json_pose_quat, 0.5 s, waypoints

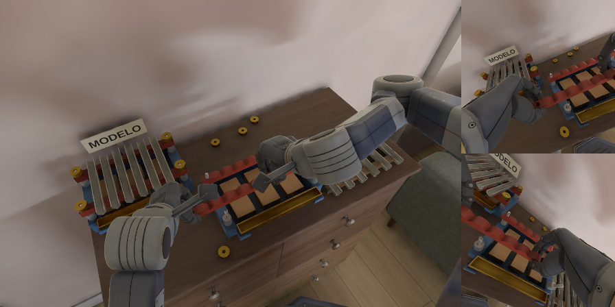R 394 -13 1052, 6 0 -100, 99 -9 6, 13, tips 15 32 124, 24 60 125, 7 60 125, -10 43 56, -22 42 51. L 412 176 1052, -3 -34 -94, -100 9 0, 13, tips 15 -32 124, 24 -60 126, 7 -60 125, -10 -42 56, -22 -42 51. Base. Camera 115 224 1588, 56 -28 -78, -53 -85 -7
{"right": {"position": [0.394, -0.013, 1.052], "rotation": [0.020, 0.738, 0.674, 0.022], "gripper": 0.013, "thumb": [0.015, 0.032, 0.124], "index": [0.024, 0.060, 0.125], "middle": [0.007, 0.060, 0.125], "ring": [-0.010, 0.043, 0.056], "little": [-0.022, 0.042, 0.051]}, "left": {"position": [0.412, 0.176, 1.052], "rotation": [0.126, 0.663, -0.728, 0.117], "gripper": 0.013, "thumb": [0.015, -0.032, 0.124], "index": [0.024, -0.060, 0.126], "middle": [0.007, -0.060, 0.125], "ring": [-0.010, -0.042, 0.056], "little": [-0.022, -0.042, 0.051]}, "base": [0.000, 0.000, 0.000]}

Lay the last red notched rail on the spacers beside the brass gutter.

{"right": {"position": [0.372, -0.081, 1.048], "rotation": [0.019, 0.741, 0.671, 0.015], "gripper": 0.000, "thumb": [0.017, 0.049, 0.119], "index": [0.022, 0.054, 0.123], "middle": [0.006, 0.051, 0.121], "little": [-0.021, 0.042, 0.051]}, "left": {"position": [0.392, 0.108, 1.048], "rotation": [0.131, 0.660, -0.730, 0.118], "gripper": 0.000, "thumb": [0.017, -0.050, 0.118], "index": [0.022, -0.050, 0.123], "middle": [0.006, -0.051, 0.122], "little": [-0.021, -0.041, 0.051]}}
